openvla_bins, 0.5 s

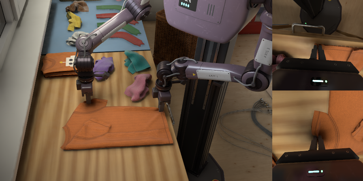R -218 45 1393, -3 76 65, 13 65 -75, 5. L 112 79 1365, -3 76 65, 14 65 -75, 5. Base. Camera 1717, 3 -76 -65

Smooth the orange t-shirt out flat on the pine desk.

128 129 128 128 127 128 15 128 128 127 128 128 128 16 128 128 128
